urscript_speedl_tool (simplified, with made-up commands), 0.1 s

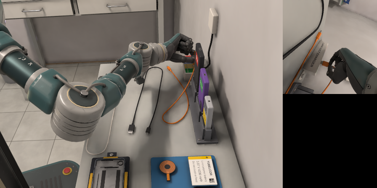R 154 527 836, 95 32 -5, 8 -6 100, 0, tips 16 39 106, 19 52 108, 7 45 63, -10 43 56, -22 42 51. Base. Camera 597, -4 63 78, 100 6 0

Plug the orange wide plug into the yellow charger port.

speedl(in_tool([0.017, -0.004, 0.007, 0.00, 0.00, 0.00]), a=5)
rq_move(255)
set_thumb([0.000, 0.000, 0.000])
set_index([0.000, 0.000, 0.000])
set_middle([0.000, 0.000, 0.000])
set_ring([0.000, 0.000, 0.000])
set_little([0.000, 0.000, 0.000])
set_base([0.000, 0.000, 0.00])
